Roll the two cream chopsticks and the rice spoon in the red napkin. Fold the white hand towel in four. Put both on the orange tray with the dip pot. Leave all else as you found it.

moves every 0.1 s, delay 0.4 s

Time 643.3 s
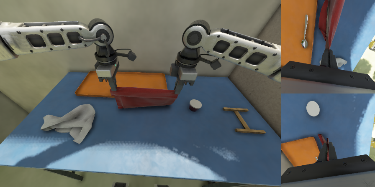C545 R536578328500600501493501400007e596536289 L470578332500600500493500400002e407522298

R500471498e499473498 L499472498
R501472497e499474497 L499472498
R501476497e500478496 L500476497
R500482498e500482496 L500482498
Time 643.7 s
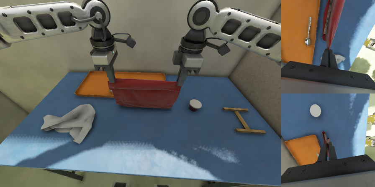C545 R536565328500600500493500400007e595526289 L470565332500600500493500400002e407516297

R500491499e499489498 L500491499
L500497500
hold
hold
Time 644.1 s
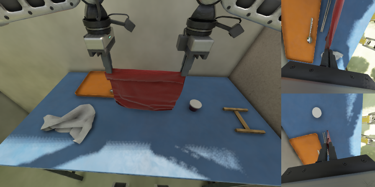C545 R537555327500600500493500400007e595518288 L470555331500600501493501400002e408512296

hold
hold
hold
hold
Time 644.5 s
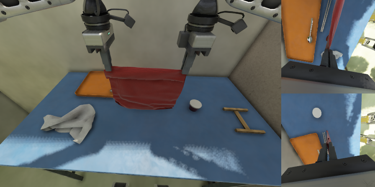C545 R536554327500600500493500400007e595516288 L470554331500600500493500400002e408511296

hold
hold
hold
hold
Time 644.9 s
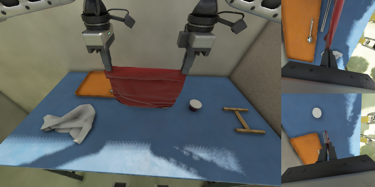C545 R536554327500600500493500400007e595516288 L470554331500600500493500400002e408511296

hold
hold
hold
hold
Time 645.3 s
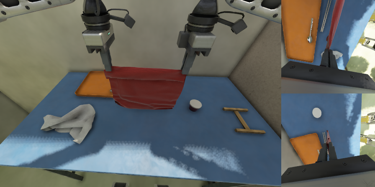C545 R537554327500600500493500400007e595516288 L470554331500600500493500400002e408511296

hold
hold
hold
hold
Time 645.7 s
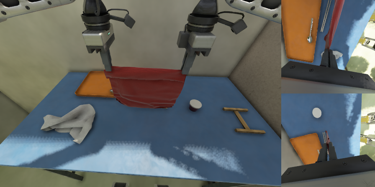C545 R537554327500600500493500400007e595516288 L470554331500600500493500400002e408511296

hold
hold
hold
hold
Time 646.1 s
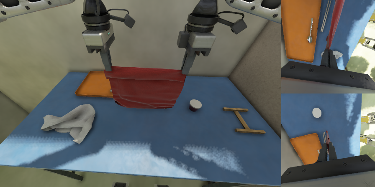C545 R537554327500600500493500400007e595516288 L470554331500600500493500400002e408511296

hold
hold
hold
hold
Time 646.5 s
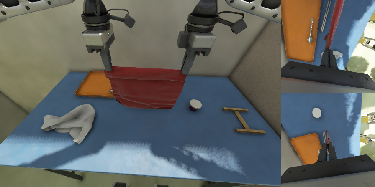C545 R537554327500600500493500400007e595516288 L470554331500600500493500400002e408511296

hold
hold
hold
hold
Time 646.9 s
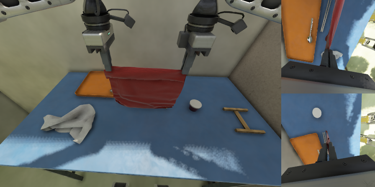C545 R536554327500600500493500400007e595516288 L470554331500600500493500400002e408511296

hold
hold
hold
hold
hold
